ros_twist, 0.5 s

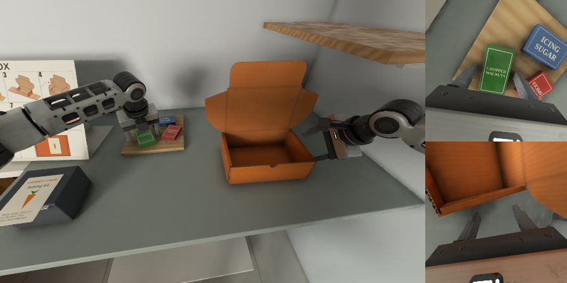R 535 -256 52, 51 28 -82, 81 16 56, 70. L 567 297 29, 25 18 -95, 58 -82 0, 81. Base. Head 6 40. Camera 125 8 393, 76 7 -64, 10 -100 0

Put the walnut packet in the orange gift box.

right_twist: {linear: {x: 0.000, y: 0.000, z: 0.000}, angular: {x: 0.00, y: 0.00, z: 0.00}}
right_gripper: {position: 0.070}
left_twist: {linear: {x: 0.000, y: 0.000, z: 0.000}, angular: {x: 0.00, y: 0.00, z: 0.00}}
left_gripper: {position: 0.048}
cmd_vel: {linear: {x: 0.000, y: 0.000}, angular: {z: 0.000}}
head: {pan: 0.00, tilt: 0.00}
